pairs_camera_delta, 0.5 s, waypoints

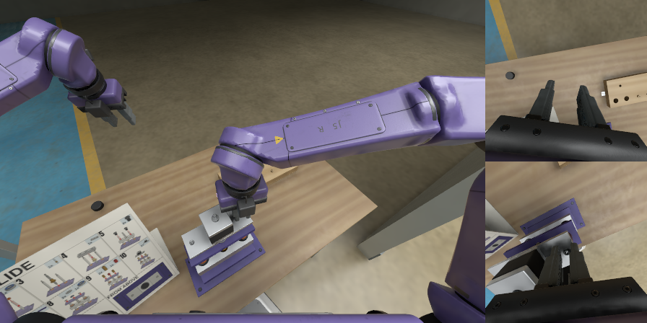R -3 123 445, 0 64 77, 97 -20 17, 17. L -332 -116 512, -6 34 94, 99 -13 11, 38. Base. Head 0 50. Camera 701, 0 -64 -77

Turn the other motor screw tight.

R: position x=+1 y=+0 z=-1 rotation rx=+0.0 ry=-46.5 rz=-55.4 | L: position x=+0 y=+0 z=+0 | base forward=+0 left=+0 turn_left=+0.0
